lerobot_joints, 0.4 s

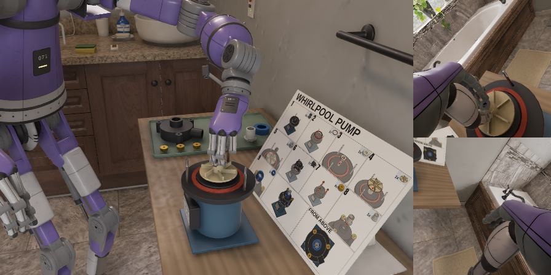R joints 16 27 25 130 36 -94 1, 392 -344 222, 0 0 -100, 100 0 0, 96, tips 15 -12 123, 21 106 124, 4 106 125, -13 107 122. L joints 94 26 -84 67 101 -52 -42, 581 28 195, 0 0 -100, -27 96 -1, 13, tips 16 -33 123, 23 -64 125, 6 -58 124, -10 -43 56. Torso joints 469. Base. Camera 921 -576 596, -47 76 -45, 85 53 1
{"right_j1.pos": 16.4, "right_j2.pos": 27.5, "right_j3.pos": 24.6, "right_j4.pos": 130.5, "right_j5.pos": 36.3, "right_j6.pos": -94.3, "right_j7.pos": 1.1, "right_grip.pos": 100, "right_thumb_x.pos": 15.0, "right_thumb_y.pos": -12.0, "right_thumb_z.pos": 123.1, "right_index_x.pos": 21.1, "right_index_y.pos": 105.6, "right_index_z.pos": 124.2, "right_middle_x.pos": 4.0, "right_middle_y.pos": 106.3, "right_middle_z.pos": 125.3, "right_ring_x.pos": -12.5, "right_ring_y.pos": 106.7, "right_ring_z.pos": 121.6, "left_j1.pos": 94.3, "left_j2.pos": 25.6, "left_j3.pos": -84.1, "left_j4.pos": 67.2, "left_j5.pos": 100.6, "left_j6.pos": -52.5, "left_j7.pos": -42.5, "left_grip.pos": 14, "left_thumb_x.pos": 16.4, "left_thumb_y.pos": -32.7, "left_thumb_z.pos": 123.5, "left_index_x.pos": 23.3, "left_index_y.pos": -63.7, "left_index_z.pos": 125.0, "left_middle_x.pos": 5.8, "left_middle_y.pos": -57.7, "left_middle_z.pos": 123.6, "left_ring_x.pos": -9.9, "left_ring_y.pos": -42.5, "left_ring_z.pos": 56.1, "t1.pos": 468.8, "forward.pos": 0.0, "left.pos": 0.0, "turn_left.pos": 0.0}

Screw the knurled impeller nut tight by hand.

{"right_j1.pos": 16.3, "right_j2.pos": 27.4, "right_j3.pos": 24.7, "right_j4.pos": 130.6, "right_j5.pos": 36.4, "right_j6.pos": -94.3, "right_j7.pos": 1.0, "right_grip.pos": 100, "right_thumb_x.pos": 14.9, "right_thumb_y.pos": -12.0, "right_thumb_z.pos": 123.1, "right_index_x.pos": 21.1, "right_index_y.pos": 105.6, "right_index_z.pos": 124.3, "right_middle_x.pos": 3.9, "right_middle_y.pos": 106.3, "right_middle_z.pos": 125.3, "right_ring_x.pos": -12.6, "right_ring_y.pos": 106.7, "right_ring_z.pos": 121.6, "left_j1.pos": 93.6, "left_j2.pos": 21.2, "left_j3.pos": -80.6, "left_j4.pos": 58.2, "left_j5.pos": 106.5, "left_j6.pos": -62.3, "left_j7.pos": -60.8, "left_grip.pos": 0, "left_thumb_x.pos": 14.5, "left_thumb_y.pos": -51.2, "left_thumb_z.pos": 117.0, "left_index_x.pos": 21.2, "left_index_y.pos": -49.7, "left_index_z.pos": 120.5, "left_middle_x.pos": 5.5, "left_middle_y.pos": -53.1, "left_middle_z.pos": 121.7, "left_ring_x.pos": -9.9, "left_ring_y.pos": -42.1, "left_ring_z.pos": 56.2, "t1.pos": 468.9, "forward.pos": 0.1, "left.pos": 0.1, "turn_left.pos": 0.0}
